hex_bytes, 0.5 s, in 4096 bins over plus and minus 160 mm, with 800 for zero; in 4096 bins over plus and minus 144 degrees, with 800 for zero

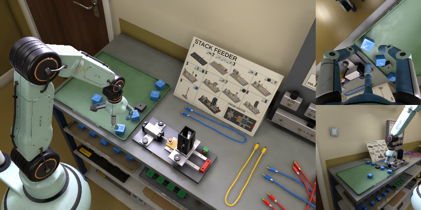R -172 1112 761, 0 100 0, 23 0 97, 56, tips 0 -36 147, 31 18 147, -31 18 147. Base. Camera 2104, 0 80 60, 100 1 0

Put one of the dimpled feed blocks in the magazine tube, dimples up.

8008058D58058017E49B7800800800800800800800800800800800800
